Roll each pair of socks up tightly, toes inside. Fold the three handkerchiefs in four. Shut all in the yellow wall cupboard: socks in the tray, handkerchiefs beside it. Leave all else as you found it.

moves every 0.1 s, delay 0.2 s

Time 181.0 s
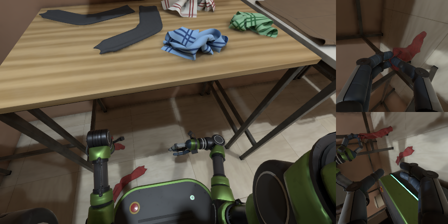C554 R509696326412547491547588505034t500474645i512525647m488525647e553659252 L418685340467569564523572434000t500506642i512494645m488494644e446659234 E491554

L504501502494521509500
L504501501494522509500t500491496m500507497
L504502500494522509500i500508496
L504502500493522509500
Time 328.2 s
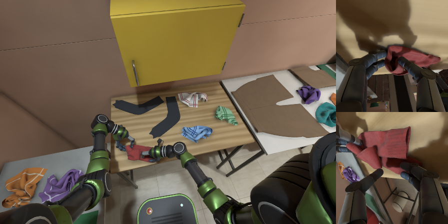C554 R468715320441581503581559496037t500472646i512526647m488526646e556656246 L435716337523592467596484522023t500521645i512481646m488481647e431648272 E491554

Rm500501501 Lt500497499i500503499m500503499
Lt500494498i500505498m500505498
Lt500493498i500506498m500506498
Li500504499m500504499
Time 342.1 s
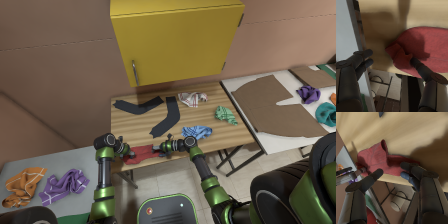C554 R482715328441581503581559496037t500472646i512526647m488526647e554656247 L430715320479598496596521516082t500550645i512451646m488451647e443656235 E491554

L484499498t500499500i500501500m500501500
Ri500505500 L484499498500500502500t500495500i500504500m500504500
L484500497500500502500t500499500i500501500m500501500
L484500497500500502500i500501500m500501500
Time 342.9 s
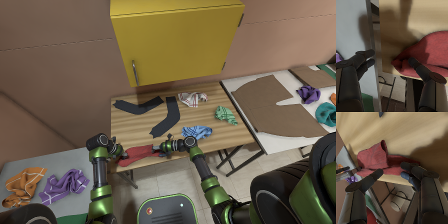C554 R482715328441581503581559496037t500472646i512526647m488526647e554656247 L420715319475597496596525516073t500545645i512455646m488455647e443656236 E491554

L488499498t500499500i500501500m500502500
L492499498
hold
Lt500501500
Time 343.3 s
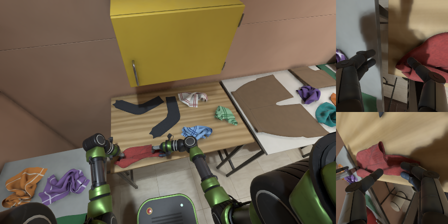C554 R482715328441581503581559496037t500472646i512526647m488526647e554656247 L415715318474596495595527515069t500543645i512457646m488457646e442656237 E491554

hold
hold
Ri500504501 L501491501501500498500t500499500i500501500
L503482502501500495500
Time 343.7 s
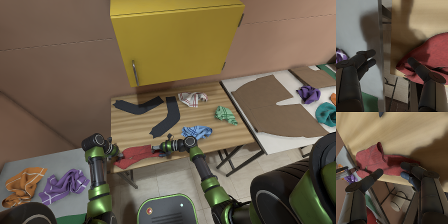C554 R482715328441581503581559496037t500472646i512526647m488526647e554656247 L414715318473596495595527515070t500544645i512457646m488457647e442656237 E491554

L506476502502500493500t500496500i500503500m500503500
L510476501501500491500t500497500i500503500
L516478501502500490500t500497500
L521480501501500490500t500494500i500505500m500505500
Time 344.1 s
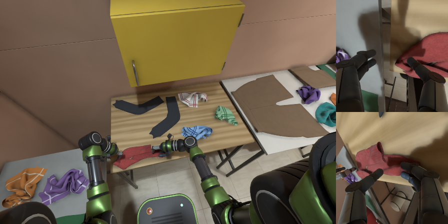C554 R482715328441581503581559496037t500472646i512526647m488526647e554656247 L415710319478598496596522516066t500542645i512458646m488458647e442656238 E491554

L525484500501500490500t500499500i500501500m500501500
L526488499501500491500t500495500i500504500m500504500
Rm500503500 L519493499t500502500i500500501m500501500
L511497499i500500501
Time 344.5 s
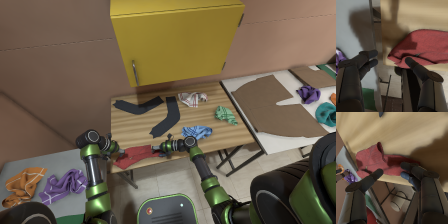C554 R482715328441581503581559496037t500472646i512526647m488526647e554656247 L422703319489599498598511516059t500538645i512462646m488461647e442656238 E491554

Li500499500
Lt500501500
Rm500503501
hold
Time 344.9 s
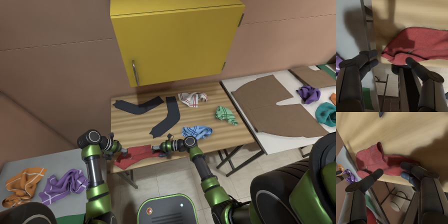C554 R482715328441581503581559496037t500472646i512526647m488526646e554656247 L426702319493600498598507516060t500539645i512462647m488462647e442656237 E491554

R502501499 L500499499
R504501500
R506500500
R507500500
R508501500
R508501501
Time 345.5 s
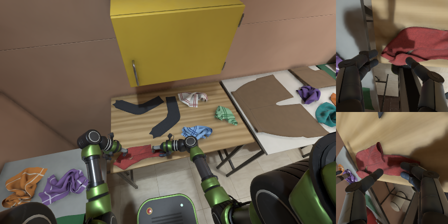C554 R483715329441581503581559496037t500472646i512526647m488526646e554656247 L426702319493600498598507516060t500539645i512462647m488462647e442656237 E491554

R508501501
R508500501
R508501501m500502501
R507501501
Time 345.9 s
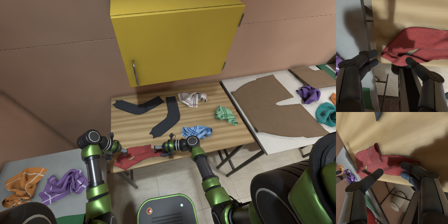C554 R486715329441581503581559496037t500472646i512527647m488527647e553656247 L426702319493600498598507516060t500539645i512462647m488462647e442656237 E491554

R508501501i500503501
R508501501
R508501501
R507501501
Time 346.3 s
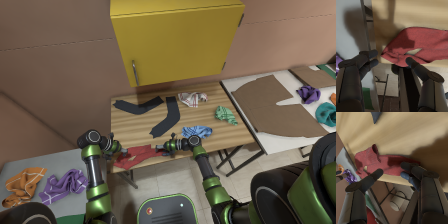C554 R488715330441581503581559496037t500472646i512527647m488526647e553656247 L426702319493600498598507516060t500539645i512462647m488462647e442656237 E491554

R508500501
R508501501m500503500
R507501500
hold
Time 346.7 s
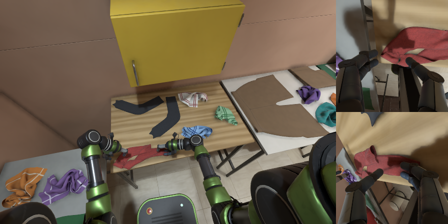C554 R491715331441581503581559496037t500472646i512526647m488526647e553656247 L426702319493600498598507516060t500539645i512462647m488462647e442656237 E491554

hold
Ri500504500
hold
hold
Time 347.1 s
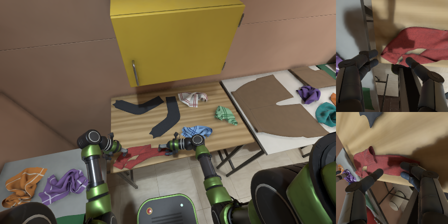C554 R492715331441581503581559496037t500472646i512526647m488526647e553656247 L426702319493600498598507516060t500539645i512462647m488462647e442656237 E491554

R500501499500500497500t500501500i500503501m500502501 L506500497t500498500i500502500m500502500
R499501499500499494500i500502500m500501500 L512500494500500499500t500494500i500505500m500505500
R498501499499498491500t500504499i500498500m500498500 L518501492t500499500i500501500m500501500
R498501499499498489500t500501500i500500501m500499500 L519501492501499498500t500496500i500504500m500504500
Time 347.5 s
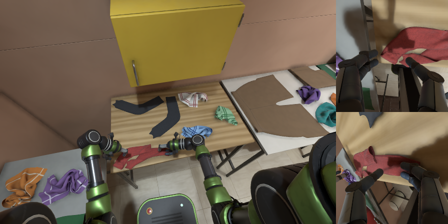C554 R492715331442581503581558496037t500472646i512526646m488526646e553656247 L427702319493600498598507516060t500539645i512462647m488463647e443656237 E491554

R497500500500498488500i500500501 L520502492t500498500m500502500
R497500500500498488500 L519504492501499498500t500497500
R497500500500498487500 L519505492t500497500i500503500m500503500
R498500500500498487500t500501500i500499500 L518507492501499498500
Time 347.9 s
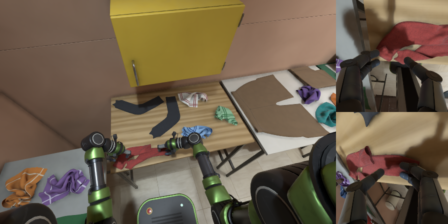C554 R492716331451587501587549497033t500474645i512525647m488524646e553656248 L432703317495600499598505517052t500535645i512466647m488466647e444656232 E491554

R498501500500498486500 L516508493t500494499i500505499m500505499
R498501499500498486500 L514509493501499498500t500495500i500505500m500505500
R498501499500498486500m500499500 L512510494t500496500i500505500m500505500
R498501499500498487500i500499500m500499500 L510512495500499498500i500502500m500501500
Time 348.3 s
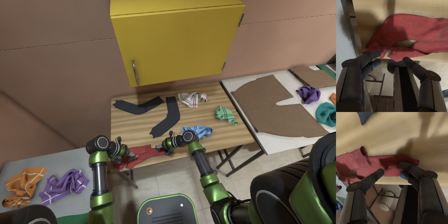C554 R491716331465594500594535499033t500474645i512524647m488525646e553656250 L438705314496600499598504518045t500531645i512469647m488469647e445656228 E491554

R498501499500498487500i500500499 L508512496t500494499i500504499m500504499
R498501499501498487500i500501500 L506513497501499498500t500499500i500501500m500501500
R498502499501498487500i500501500 L504513498t500498500i500502500m500503500
R498502499501498488500 L503514498t500499501i500502501
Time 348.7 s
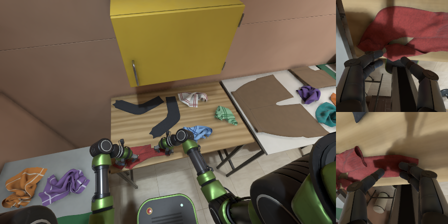C554 R491717331480598499598520502032t500475645i512523647m488524646e552656252 L442709313498600499598502519036t500526645i512473646m488473646e445656226 E491554

R499502499500498489500t500504499i500497500m500498500 L502518498500500499500t500499500i500501500m500501500
R499501500500498491500t500501500i500501500m500501500 L501520499t500495498i500504499m500503499
R500501500500499493500t500503499i500498499m500498499 L500516499t500499500i500501500m500500501
R500500499t500506499i500496499m500495499 Lt500496500i500503500m500502500
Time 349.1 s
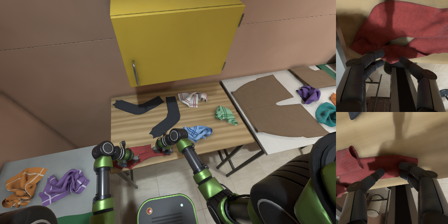C554 R491718331494600500600506504031t500475645i512523646m488523646e551656255 L443714312500600500598500519032t500524645i512476647m488476646e445656225 E491554

Rt500504499m500496499 Lt500495499i500504499m500504499
Ri500498500 Lt500500501i500501500m500501500
Ri500499500m500499500 Lt500498500i500503500m500503500
Rm500500501 Lt500498500i500502500m500503500
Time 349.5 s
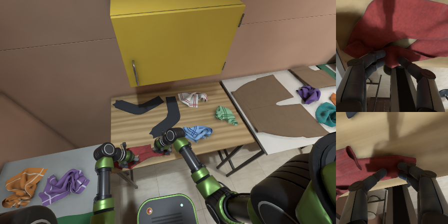C554 R491718331500600500600500505022t500481644i512520646m488520646e550656256 L443718312500600500598500519025t500520645i512478646m488478646e445656225 E491554

Rt500499501i500500501 Lt500498499m500503500
Rm500501501 Lt500499500
Rt500499501
R500500500 L501500499t500501500
R500501500m500499500 L501501499t500501500
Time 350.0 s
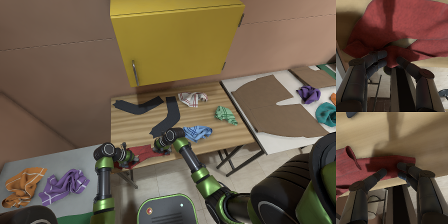C554 R491718331500600500600500505023t500480645i512519646m488520646e550656256 L443718312500600500598500519020t500518645i512481646m488481646e445656225 E491554

R500502500 L501502499m500499500
R501503499 L500503499i500500501
R501503499 L500503500
L500503500t500501501
R500502499t500503499i500498499m500498499 L500504500t500498500i500502499m500502500
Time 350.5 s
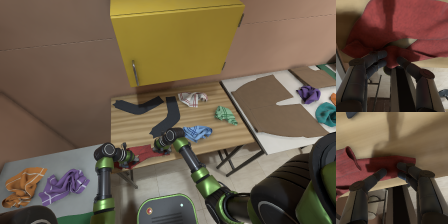C554 R490719331500600500600500505022t500480645i512519646m488519646e550656257 L443718312500600500598500519021t500519644i512481646m488481646e445656225 E491554

Rt500504499i500497499m500497499 L500503499t500496500i500503499m500503500
R499502499t500507498i500494499m500495499 L501503499t500493498i500506498m500506499
Rt500510497i500492498m500492498 L501502499t500490497i500508498m500508498
R498502499t500510497i500492498m500492498 Lt500491497i500508498m500508498
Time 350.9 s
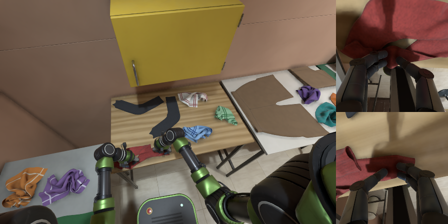C554 R490719331500600500600500505018t500482644i512517646m488517645e549656257 L443719313500600500598500519016t500516644i512483646m488483646e445656226 E491554

Rt500508497i500494498m500493498 Lt500493498i500506498m500506498
R498500499t500505498i500495499m500495499 L501501499t500495499i500505499m500505499
R499500499t500504499m500496500 L501501499t500496499m500504499
R499501499i500497500m500497500 L501502499t500496499i500504499m500504499
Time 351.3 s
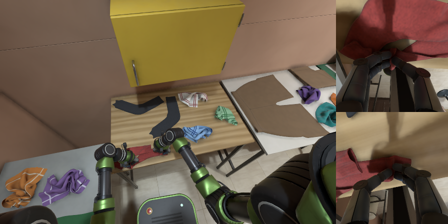C554 R490719331500600500600500505000t500492641i512509643m488509643e549656257 L443719313500600500598500519000t500507641i512491644m488490644e445656225 E491554

R499501499t500504499m500497499 L501503499t500496499i500504499m500504499
R498501499i500496499m500496499
R498502499t500504499 L501502500t500496499
Li500504499m500504499
R498501499
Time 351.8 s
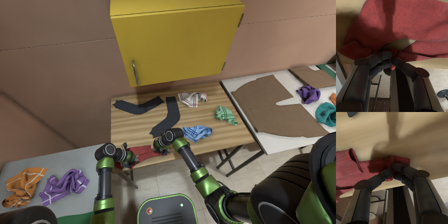C554 R489719331500600500600500505000t500493642i512508644m488508644e549656257 L444719313500600500598500519000t500506642i512492644m488492644e445656225 E491554

Rt500505498i500496499m500496499 L501502499t500496499i500505499m500505499
R499502499
hold
Rm500495499 Lt500495498
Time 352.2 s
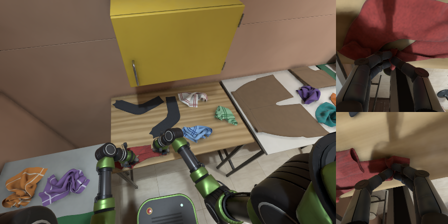C554 R489719331500600500600500505000t500493642i512507644m488508644e549656258 L444719313500600500598500519000t500505642i512492644m488492644e445656226 E491554

Li500506498m500506498
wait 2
R500501497 L501500497501501500500
R500500494 L501498496502502500500
R500499492 L502495494503502500500
R500498491i500496499 L502493493503502501500t500494498
R501498491 L502491493503503501500
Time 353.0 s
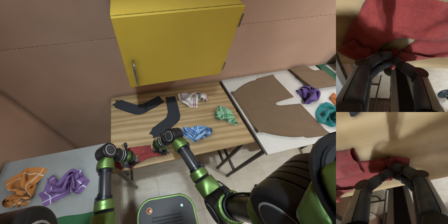C554 R489719331500600500600500505000t500493642i512507644m488507644e549656257 L444719312500600501598500518000t500506642i512492645m488492645e445656225 E491554

R501498491t500506498m500495498 L502491493503503501500
R501497492i500496499 L501492494503503500500i500506498m500506498
R500497492 L502492494503504501500
R499496494500499500500i500495498 L502490496505508502500t500493497
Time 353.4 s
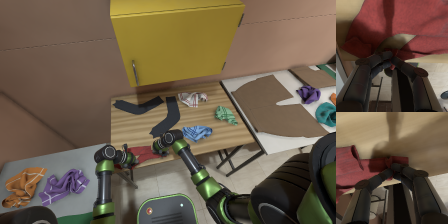C554 R489719328500600500600500505000t500493642i512507644m488507645e551656255 L445716310499600504599500515000t500505643i512492645m488492645e446655221 E491554

R499495496m500494498 L503488496507513504500
R499493497500498500500t500506497 L503487497509516504500m500507498
R499493497500498501500 L503487498510518505500
R499493497500497501500 L503487498510519505500i500507498
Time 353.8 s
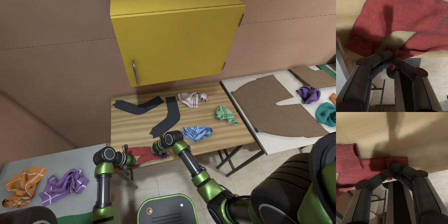C554 R489718326500600500600500506000t500494643i512506645m488507645e551656254 L445713309498600509600502507000t500505643i512493645m488492645e446654218 E491554

R498494498 L503487497510519506500
R498493498500498500500 L504486498510519505500m500507497
R498493498500498500500 L503486498510519505500t500492496i500507497
R498493498500498500500 L503487498509519505500
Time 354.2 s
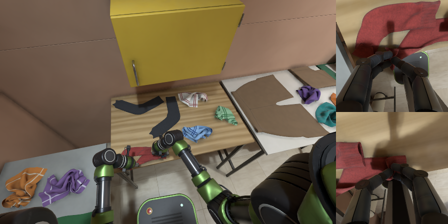C554 R488716325499600500600501508000t500494642i512506644m488507645e551656254 L446709309495598522599508487000t500506643i512493645m488493646e447654214 E491554

R499493498500498500500 L503487497509519506500
R499493498500498500500 L503487498510518506500
R498493498500498500500 L503487498510518506500
R497493500500498500500 L501489499509519506500
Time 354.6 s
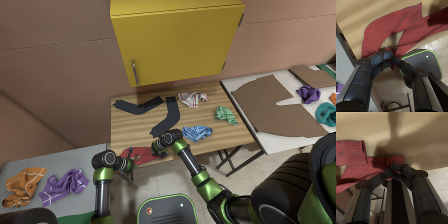C554 R487713325500600500599500510000t500494642i512506644m488507645e551656254 L447705309495594533593516467000t500506643i512493645m488493645e447653211 E491554

R496493502 L499492500508520508500
R495492503500499500500 L497494500508520509500
R495492503500499500500 L496496500508520510500
R495492503 L496496501508520510500
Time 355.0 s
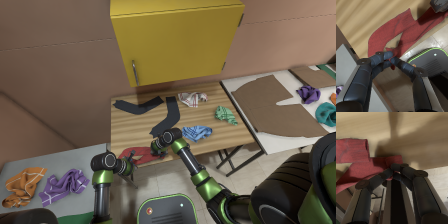C554 R486711325500600500599500513000t500494642i512506644m488507645e551656255 L447701309497590544582527450000t500506643i512493645m488493645e447652208 E491554

R495492503500499500500 L496496501508520510500
R495492504 L496495501508520510500
R494492504500499500500 L496495501508519510500
R494492504 L496495501508519510500
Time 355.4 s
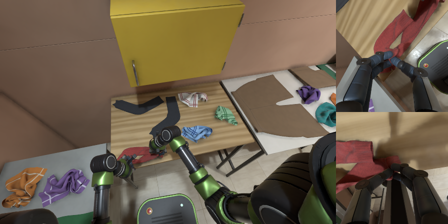C554 R485709326500600500599500514000t500494642i512506644m488507645e549656257 L446700310498585553565541436000t500506643i512493645m488493645e447651206 E491554

R494492503500499500500 L496496501508519509500
R495492503 L495496501508520509500
R494492503501498500500 L495496501508520509500
R492494504 L493498501507519509500
